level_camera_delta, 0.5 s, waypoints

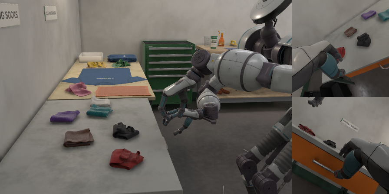R 144 614 1389, -71 68 -17, -67 -73 -14, 66, tips 21 15 153, 30 101 155, 6 101 155. L 120 419 1088, 0 100 0, 98 0 20, 34, tips 21 -31 153, 30 -85 154, 6 -85 155. Base. Camera 1394, 0 30 95, 100 -1 0

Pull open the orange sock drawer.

R497564467498512522523t500487500i500512500m500512500 L500500500500500500501t500500500i500500500m500500500 B500500500
